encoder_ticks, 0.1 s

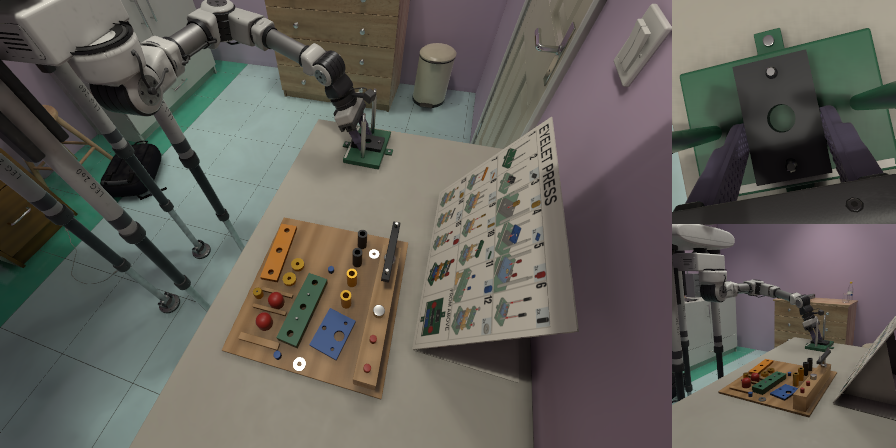R joints -90 90 99 113 103 58 -23, 713 250 34, 44 -2 -90, -6 -100 0, 56. Torso joints 611. Base. Camera 852 -489 639, -19 56 -81, 97 26 -5
1020,3075,3171,3332,3224,2702,1788,56,611,0,0,2048

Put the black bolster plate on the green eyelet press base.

1020,3075,3172,3332,3225,2702,1788,66,611,0,0,2048
